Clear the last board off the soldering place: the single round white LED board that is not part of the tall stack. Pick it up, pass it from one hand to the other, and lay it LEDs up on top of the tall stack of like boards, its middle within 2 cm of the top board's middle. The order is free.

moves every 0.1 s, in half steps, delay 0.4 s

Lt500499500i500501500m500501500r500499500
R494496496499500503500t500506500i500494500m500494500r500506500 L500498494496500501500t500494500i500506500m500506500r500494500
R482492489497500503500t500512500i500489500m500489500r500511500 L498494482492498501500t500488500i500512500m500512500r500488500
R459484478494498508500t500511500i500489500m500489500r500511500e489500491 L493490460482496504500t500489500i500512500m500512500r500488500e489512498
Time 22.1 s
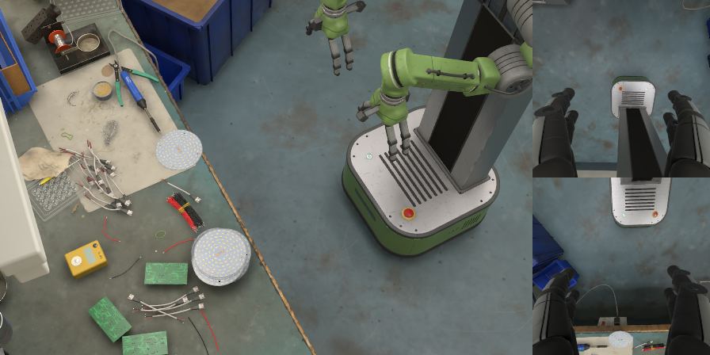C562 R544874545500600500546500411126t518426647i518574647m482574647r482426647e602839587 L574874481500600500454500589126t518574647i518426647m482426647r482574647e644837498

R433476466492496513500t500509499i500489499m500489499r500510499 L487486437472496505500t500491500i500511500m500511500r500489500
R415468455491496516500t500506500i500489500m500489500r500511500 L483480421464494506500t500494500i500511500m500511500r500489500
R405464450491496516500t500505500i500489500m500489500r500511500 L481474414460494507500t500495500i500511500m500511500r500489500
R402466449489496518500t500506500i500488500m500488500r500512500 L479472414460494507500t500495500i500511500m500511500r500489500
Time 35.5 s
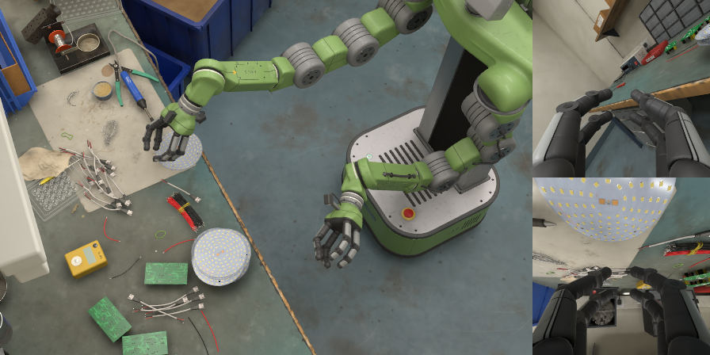C562 R431906484443569455561500421025t518479647i518520646m482520646r482480647e528895546 L540905408463496407431568525025t518520647i518480647m482480647r482520647e625947490

L503504501e494508500
R503496501500500500500 Le497500497
hold
hold
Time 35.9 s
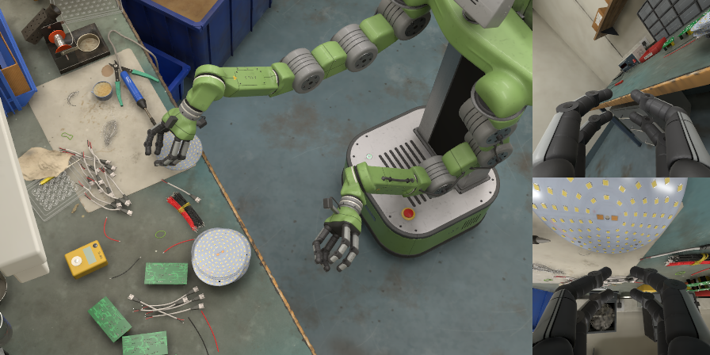C562 R431910484443569455561500421025t518479647i518520646m482520646r482480647e528900546 L540910408463496407431568525025t518520647i518480647m482480647r482520647e624953490

hold
R491514492
R484528484
R487534486
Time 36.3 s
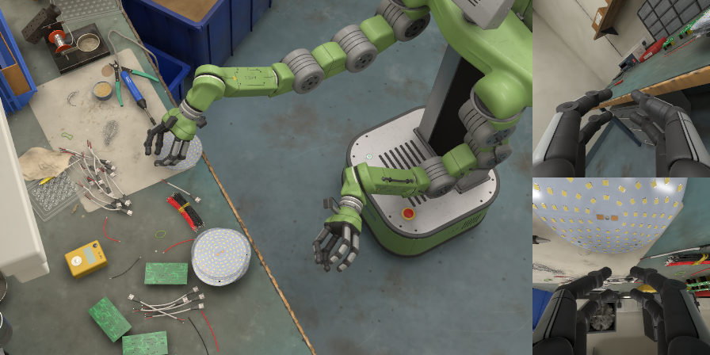C562 R431910484443569455561500421025t518479647i518520646m482520646r482480647e528900546 L541909408463496407431568525025t518520647i518480647m482480647r482520647e624953490

R496530495
R501518502
hold
hold
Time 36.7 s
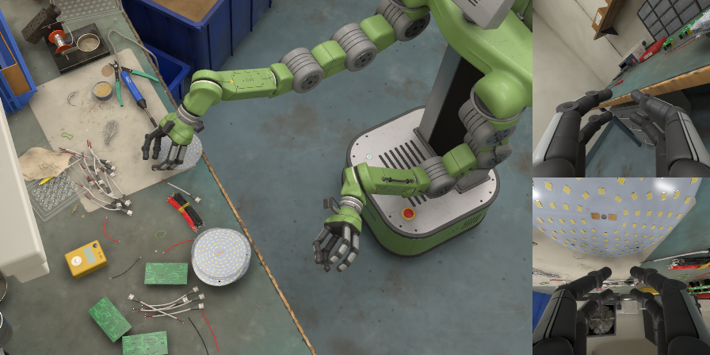C562 R428915482443569456561500421025t518479647i518520646m482520646r482480647e527898545 L541910408463496407431568525025t518520647i518480647m482480647r482520647e624953490

hold
R503508501
R503510501
hold
hold
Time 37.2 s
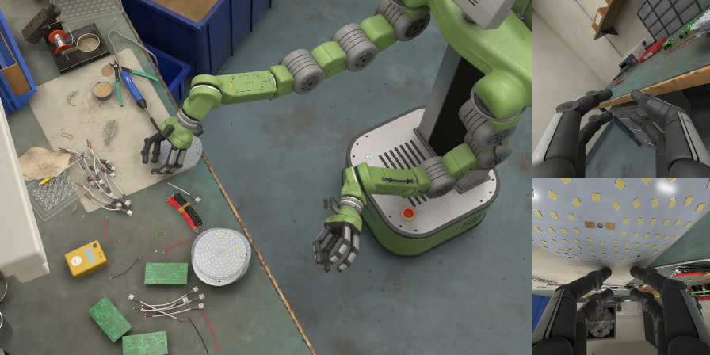C562 R428916482442568455561500421025t518479647i518520646m482520646r482480647e528900545 L541910408463496407431568525025t518520647i518480647m482480647r482520647e625953490

R508508506 L496488501496500501500
R516508509t500501500i500501501 L490472501488502502500
R524508513 L482450502479508505500
R531508517 L476432504470512506500
R534508518 L469420509464514506500
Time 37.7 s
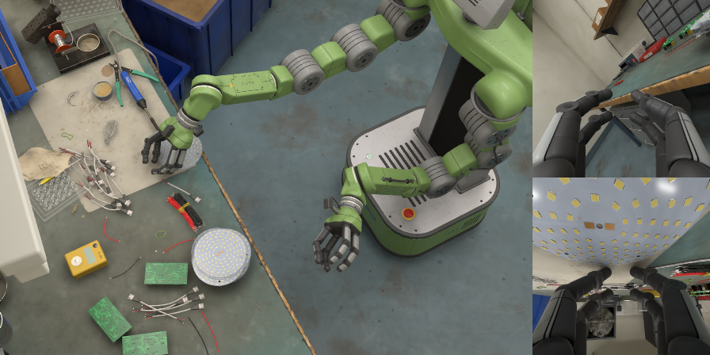C562 R429916482442568455561500421025t518479647i518520646m482520646r482480647e528901545 L540909408463495407430568524025t518520647i518480647m482480647r482520647e624953490

R531508517 L462420513461516505500
R524508513i500502501 L457426521463520504500
R516504509t500499500i500503501 L452432527465522502500
R510492505505498502500 L452438533464524500500
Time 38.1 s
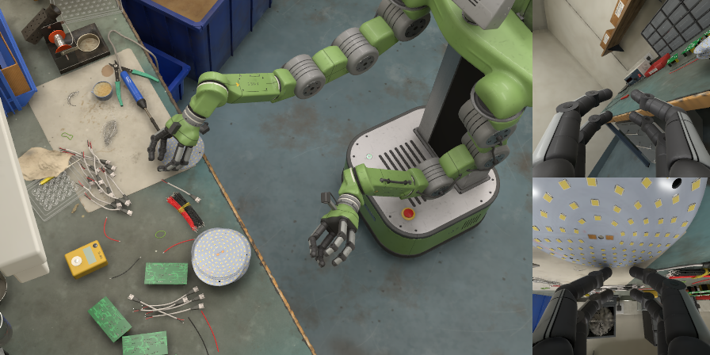C562 R434916485442568455561500421023t518480646i518519646m482520646r482480647e530909546 L535896409458477412429569516025t518520647i518480647m482480647r482520647e621953488

R510476505511498507500 L452446538465526497500
R520456508515498514500 L449456543468528494500
R527448512522496520500i500499499 L448462545470530491500
R535464515526496525500 L449472549473530488500
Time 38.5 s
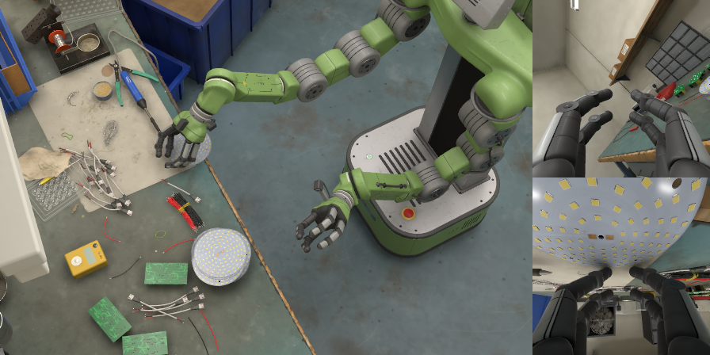C562 R437916486442568456562501421025t518480647i518520647m482520646r482480647e531912547 L525881415447456428430571508025t518520647i518480647m482480647r482520647e617951486

R538482519528496526500 L449482549474530486500
R541498522528496526500 L452494550475530483500
R544500523528496526500 L454502552477530482500
R542504524528496526500 L460512550481530481500e512440498
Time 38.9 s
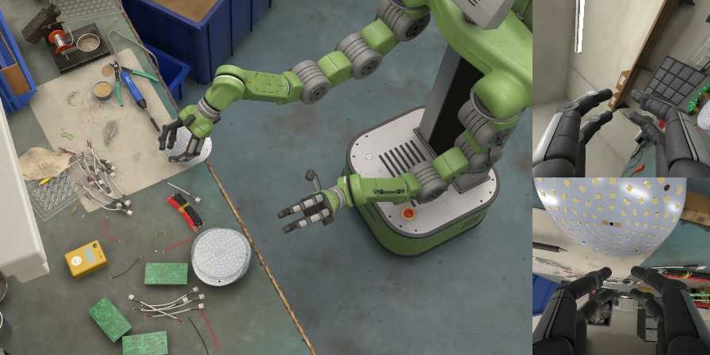C562 R442908489434566463562520424025t518479647i518521647m482520646r482480647e535913544 L514873424432446450436576506025t518520647i518480647m482480647r482520647e616946484

R539506522526496525500 L465520546484528478500e497470492
R539508521526496525500 L464530544485528474500
R541508522527496524500 L466536543486528471500e493482492
R544508523528496526500 L472542541487526468500e490490491
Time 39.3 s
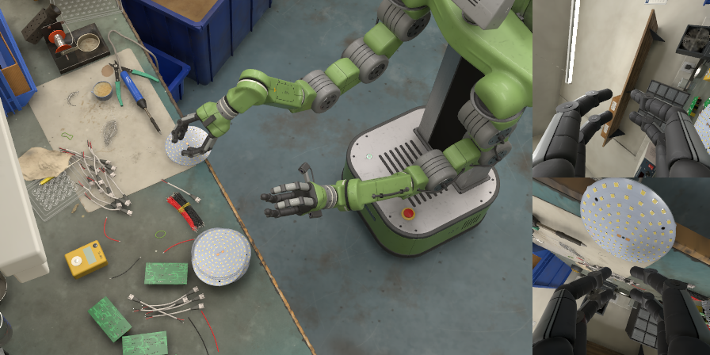C562 R450908494423558473558545432025t518479647i518520646m482520646r482480647e543924544 L504873435418449474446584505025t518520647i518480647m482480647r482520647e619932485

R545508525528496526500 L477548538489526468500e490496489
R544506523528496526500 L485552535489524468500
R542508524528496526500 L490556533490522465500
R542508524529496528500 L493556528493520467500
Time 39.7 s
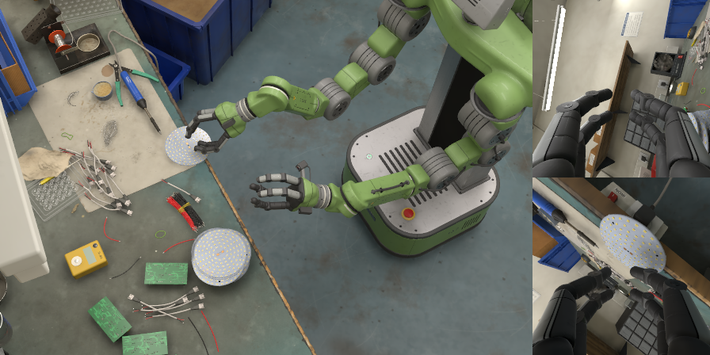C562 R458909498415548480550567445025t518479647i518520646m482520646r482480647e551935545 L496881444407464495464593504025t518520647i518480647m482480647r482520647e618929483

R539512522526496527500 L497550522493518468500
R534514520526496527500 L500538517494512477500
R530520519528496526500 L502526512497508484500
R522526516528496526500 L501512508
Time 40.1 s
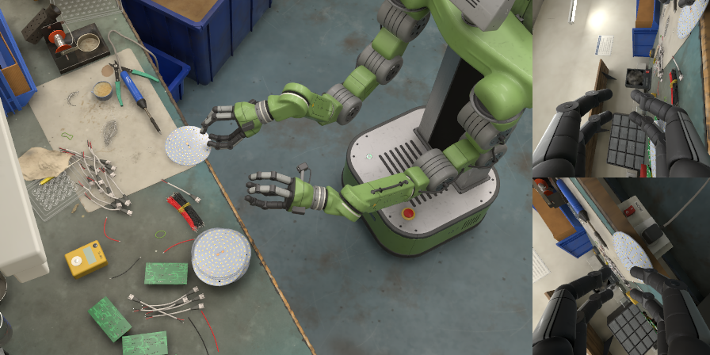C562 R466910503407534485537584461025t518479647i518520646m482520646r482480647e561946548 L493893451401487511487599502025t518520647i518480647m482480647r482520647e617927481

R515532512526496527500 L501502504499502496500
R504540507526496527500
R497544503526496527500
R494538500520498521500
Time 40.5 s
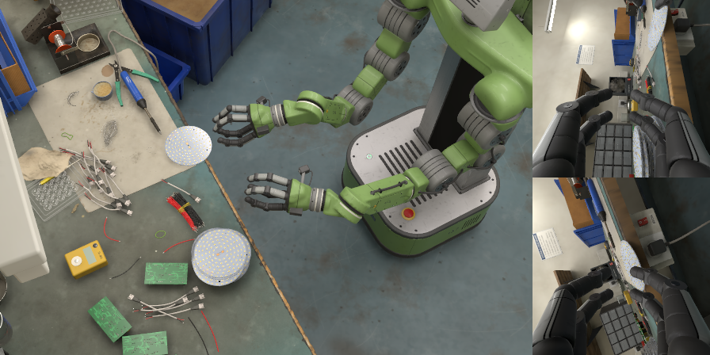C562 R472914507403519487521596480025t518479647i518520646m482520646r482480647e571956555 L493899454402499518499600500025t518520647i518480647m482480647r482520647e616926480

R496528499513498514500
R498512501507498508500
R501504502
hold
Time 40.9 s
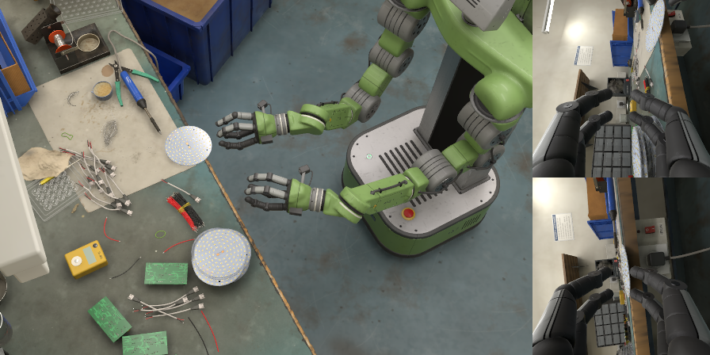C562 R472922507401504487504600498025t518479647i518520646m482520646r482480647e578963562 L493899454402500518500600500025t518520647i518480647m482480647r482520647e616926480

hold
hold
hold
hold
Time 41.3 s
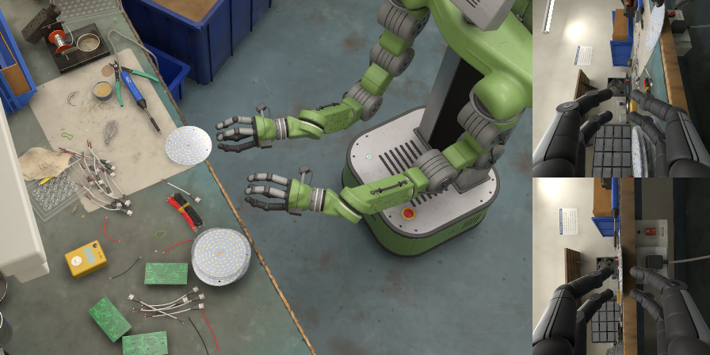C562 R471923507401501486501600501025t518479647i518520646m482520646r482480647e579964563 L493899454402500518500600500025t518520647i518480647m482480647r482520647e616926480

R501498502 L501498502
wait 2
R487498498t500501500m500499500r500501500
R471498495t500505500i500496500m500495500r500505500
R458498495
R458498495t500505500i500496500m500495500r500505500
R467498497t500505500i500496500m500495500r500505500
R478500497t500505500i500496500m500495500r500505500
Rt500505500i500496500m500495500r500505500
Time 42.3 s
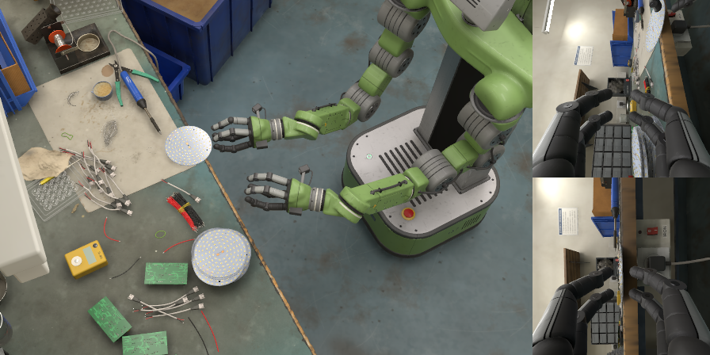C562 R466923507401501486501600501019t518483647i518518646m482517647r482483647e575963562 L493899454402500518500600500025t518520647i518480647m482480647r482520647e616926480

Rt500505500i500496500m500495500r500505500
Rt500505500i500496500m500495500r500505500
Rt500505500i500496500m500495500r500505500
Rt500504500i500496500m500495500r500505500
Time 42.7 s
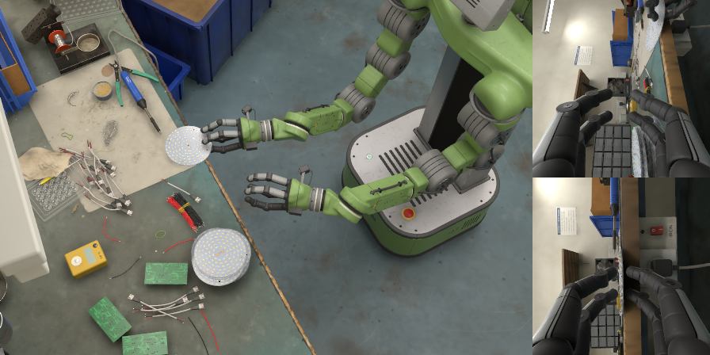C562 R461924506401501486501600501009t518489647i518514646m482512647r482489647e572961560 L493899454402500518500600500025t518520647i518480647m482480647r482520647e616926480

R501496502t501500500i500495500m500499500r500501500
R501486502t500501499i500499500m500497499r500502499
R503470501t500511494i500486493m500483491r500517491
R508444493500496500500t500522488i500473484m500470482r500530482
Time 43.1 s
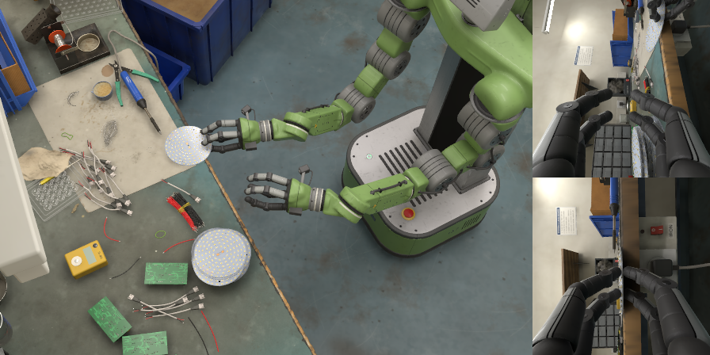C562 R461923506401501486501600501000t518494647i518510647m482508647r482493647e572961560 L493899454402500518500600500025t518520647i518480647m482480647r482520647e616926480

R515428482500490500500t500528483i500464475m500461472r500538472
R521432461500480500500t500526483i500465476m500462473 L501498502e496506499
R524448441500472500500r500537473 L496498501e490510497
R524460428500466500500t500525484 L492498503e488510496
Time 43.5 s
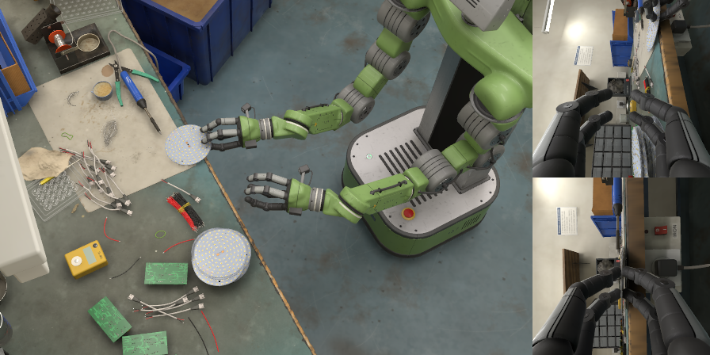C562 R461918505401501485501600501000t518495646i518508646m482507647r482494646e571959558 L493899454402500518500600500025t518520647i518480647m482480647r482520647e616926480

R525468426498466501500 L489500504e486508496
R526472428498466501500 L489498504e486506496
R524472428500466500500 L489498504e486506496
R522472435500468500500e489486491 L489496504e485508494
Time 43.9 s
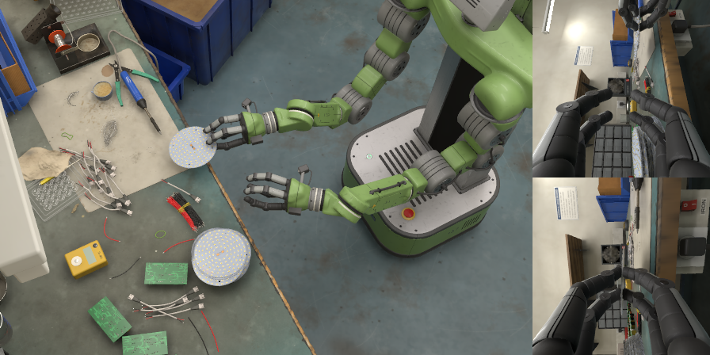C562 R466907494405501468501600501000t519496646i518507646m482506646r482495646e568955555 L492899454402500518500600500025t518520647i518480647m482480647r482520647e615927480

R519478445500472500500 L491498503e487506498
R514484459500478500500e492488494 L492498503e490508495
R509488476500486500500 Le492508496
R505494490
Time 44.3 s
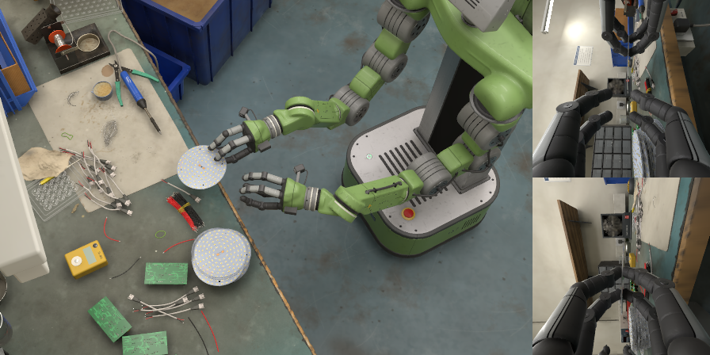C562 R471901478415501448501600501000t519496646i518507646m482506646r482495646e565952552 L489899454402500518500600500025t518520647i518480647m482480647r482520647e612929479

R503496497498498501500 L501498502
hold
hold
Re504494505 L487498505t500497500i500503500m500503500r500497500e491488499
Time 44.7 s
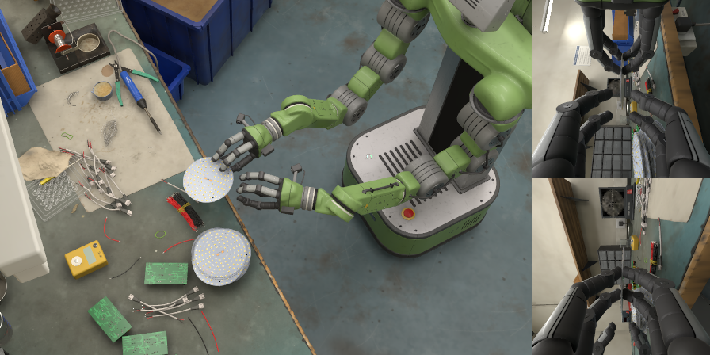C562 R473899472421501439501600501000t519496646i518507646m482506646r482495646e564950550 L488899455402500518500600500025t518520647i518480647m482480647r482520647e611930478

L473498507t500495500i500505500m500505500r500495500
L462498511t500495500i500505500m500505500r500495500
L461502509t500495500i500505500m500505500r500495500
R501498502 L468498507t500495500i500505500m500505500r500495500
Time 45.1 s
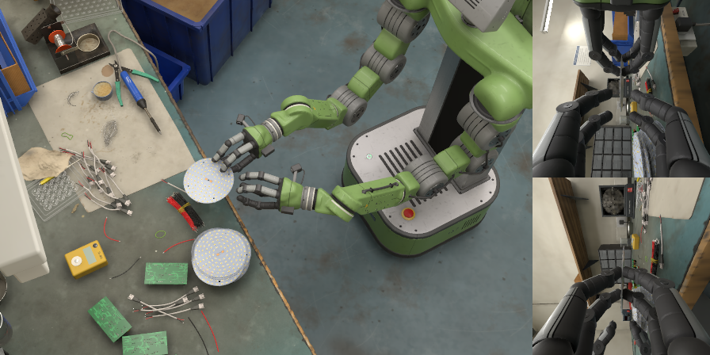C562 R473899472421501439501600501000t519496646i518507646m482506646r482495646e564950550 L487899455402500518500600500024t518520647i518480647m482480647r482520647e610929478

L481498506t500495500i500505500m500505500r500495500
L493498504t500495500i500506500m500506500r500494500
L499496503t500495500i500506500m500506500r500494500
Lt500495500i500506500m500506500r500494500
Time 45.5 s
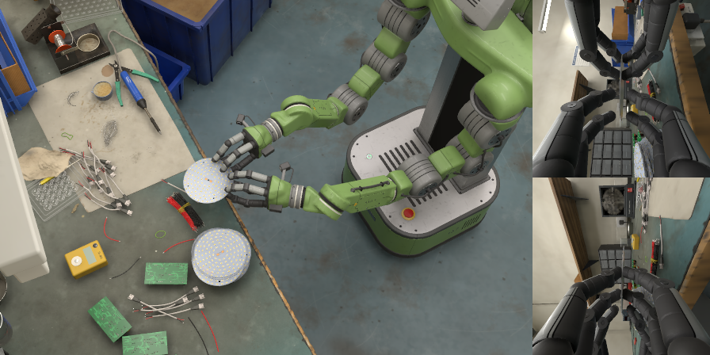C562 R473899472421501439501600501000t519496646i518507646m482506646r482495646e564949551 L479899456402500518500600500011t518513647i518486647m482486647r482514647e605927478

Lt500499500i500502499m500502499r500498499
Ri500465475r500536474 Lt500493496i500513494m500512494r500488494
Lt500483490i500526484m500526484r500474484
Lt500475483i500537473m500536474r500464474
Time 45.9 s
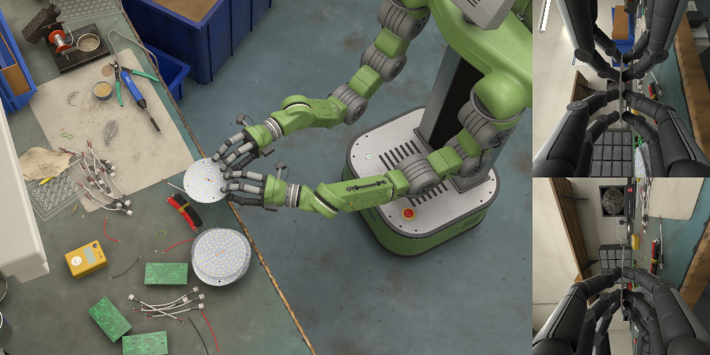C562 R473899472421501439501600501000t519496646i518507646m482506646r482495646e564949551 L478899457402500518500600500000t518507647i518491647m482492647r482508647e604926478

Lt500476484i500536474m500535475
Rt500519489i500472483m500470482r500529482 Lt500477485i500535475m500534476r500466476
Rt500507497i500490495m500489495r500511495
Rt500499500i500501500m500501500r500499500
Rt500499500i500501500r500499500
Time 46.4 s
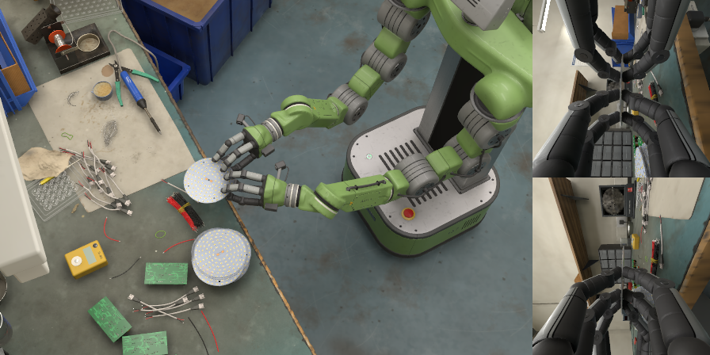C562 R473899472421501438501600501000t519496646i518507646m482506646r482495646e564949551 L478899457402500518500600500000t518505645i518493646m482494645r482506645e604926478

Rt500498500i500501500m500501500r500498500
Rt500498499i500501499m500501499
Rt500494500i500505500m500505500r500494500
Rt500488500i500513500m500512499r500489500
Rt500486501i500515501m500514500r500486500
Ri500510500m500510500
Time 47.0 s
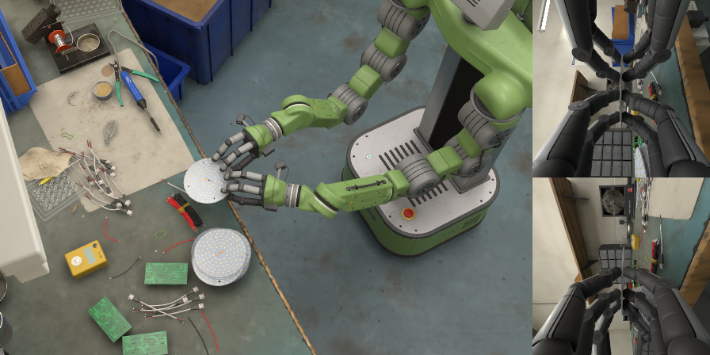C562 R473899472421501439501600501001t519493646i518510646m482509647r482492647e564949551 L478899457402500518500600500000t518505645i518493646m482494645r482506645e604926478

Ri500503500
Rt500498500
R503500503
R510498509
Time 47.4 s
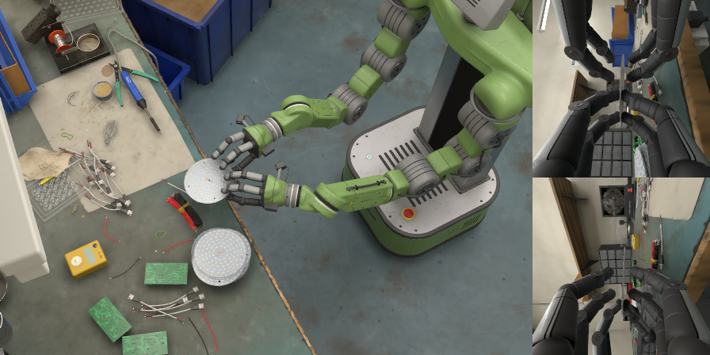C562 R473899472421501439501600500028t519479647i518524646m482522646r482480647e564949551 L478899457402500518500600500000t518505645i518493646m482494645r482506645e604926478

R518498517 L503498501
R529498530 L513500494501496502500
R531498540 L528500484501490502500
R517498549 L551502470500482500500
